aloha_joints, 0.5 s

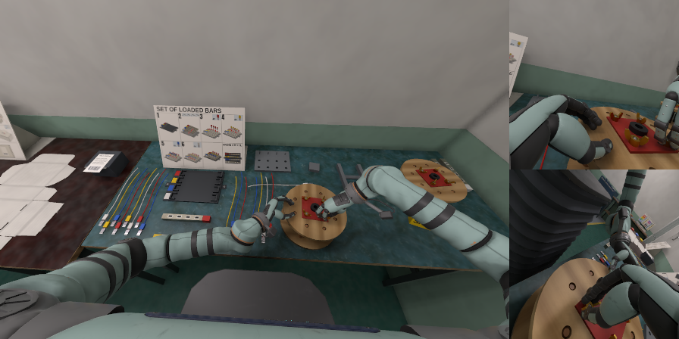R joints 22 59 -33 110 118 -85 -38, 337 -224 126, 0 0 -100, -14 99 0, 5, tips 10 30 104, 20 43 105, 6 52 106. L joints 27 23 -71 102 -25 -40 147, 362 -109 117, 13 -89 -44, -98 -6 -18, 24, tips 17 -24 103, 20 -60 105, 8 -62 105. Torso joints 385. Base. Head 3 49. Camera 75 4 663, 65 3 -76, 5 -100 0
[0.472, 0.401, -1.233, 1.788, -0.443, -0.695, 2.571, 0.30, 0.017, -0.024, 0.103, 0.020, -0.060, 0.105, 0.008, -0.062, 0.105, 0.386, 1.038, -0.578, 1.924, 2.062, -1.492, -0.662, 0.07, 0.010, 0.030, 0.104, 0.020, 0.043, 0.105, 0.006, 0.052, 0.106, 0.385, 0.000, 0.000, 0.000, 0.052, 0.848]

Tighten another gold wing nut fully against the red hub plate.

[0.475, 0.394, -1.238, 1.766, -0.435, -0.689, 2.572, 0.35, 0.013, -0.020, 0.105, 0.020, -0.060, 0.105, 0.006, -0.060, 0.105, 0.223, 1.084, -0.502, 2.102, 1.670, -1.186, -0.214, 0.00, 0.016, 0.042, 0.101, 0.019, 0.041, 0.104, 0.005, 0.043, 0.102, 0.384, 0.000, 0.000, 0.000, 0.051, 0.848]
